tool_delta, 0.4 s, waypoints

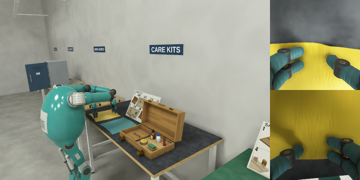R -479 758 1927, 0 100 0, 50 -1 -87, 34, tips 0 -26 145, 12 25 147, -12 25 146. L -270 758 2036, 0 100 0, 48 0 -87, 33, tips 0 26 146, 12 -24 147, -12 -24 147. Base. Camera 775, -1 24 97, 100 4 0

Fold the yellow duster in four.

R500500502499500500488t500506500i500493500m500494500 L499499502500499500486t500492500i500507500m500509500 B500500500
